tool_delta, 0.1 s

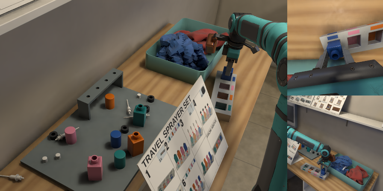R 415 742 1114, 0 100 0, -31 0 -95, 41. Base. Camera 824, 3 63 78, 100 -5 0

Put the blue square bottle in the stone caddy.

R501500503500500500495 B500500500
